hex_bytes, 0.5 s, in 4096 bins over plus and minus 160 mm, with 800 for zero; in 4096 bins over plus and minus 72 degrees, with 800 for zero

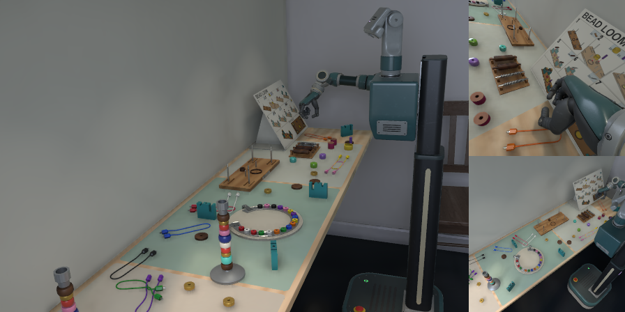R 340 592 2278, 7 97 -25, -96 -1 -29, 9, tips 17 29 106, 18 64 108, 6 43 74, -10 40 66, -22 39 60. Base. Camera 699, -2 32 95, 100 6 0

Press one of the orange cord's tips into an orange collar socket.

7E56E984683B81D70FE5F8008008008008008008008008008008008008008008008057FD800
